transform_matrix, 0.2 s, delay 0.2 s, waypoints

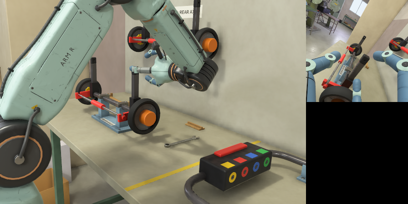R 422 248 292, -10 99 -5, 100 10 1, 70, tips 0 -43 147, 37 21 146, -37 21 146. Base. Camera -113 -547 422, 57 78 -25, 81 -58 2
matrix: -0.016 0.995 -0.096 0.422 0.045 0.096 0.994 0.248 0.999 0.011 -0.046 0.292; gripper: 0.070; thumb: 0.000 -0.043 0.147; index: 0.037 0.021 0.146; middle: -0.037 0.021 0.146
base: 0.000 0.000 0.000

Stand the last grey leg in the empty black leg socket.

done
